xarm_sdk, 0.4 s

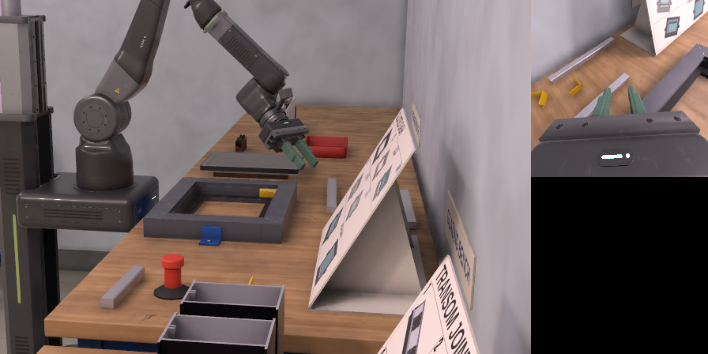R 588 -121 99, 62 -52 -59, -64 -77 0, 30. Base. Camera 731 -1943 495, -13 96 -23, 99 13 1
arm.set_servo_cartesian([588.3, -121.3, 99.3, 179.8, -54.0, -39.6])
arm.set_gripper_position(234)
base.move(0.0, 0.0, 0.0)

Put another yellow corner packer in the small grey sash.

arm.set_servo_cartesian([634.7, -108.1, 99.7, 180.1, -55.3, -21.8])
